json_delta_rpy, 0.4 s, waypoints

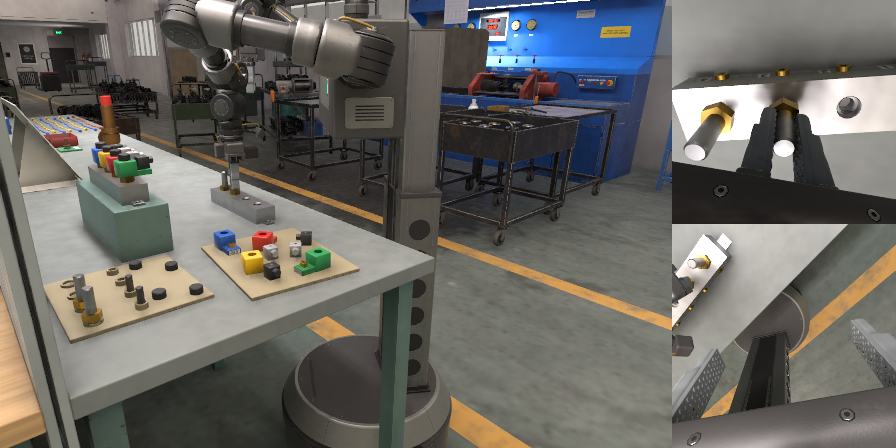R 334 -194 1163, 0 0 -100, 0 -100 0, 110. L 385 4 920, 0 0 -100, -26 97 0, 16. Base. Camera 269 1306 1253, -12 -94 -33, -99 13 0

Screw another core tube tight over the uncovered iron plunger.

{"right": {"position": {"x": 0.0, "y": -0.2, "z": -0.2}}, "left": {"position": {"x": 0.1, "y": -0.2, "z": 0.1}, "rotation": {"roll": 0.1, "pitch": -0.4, "yaw": -53.8}, "grip": 0.00}}
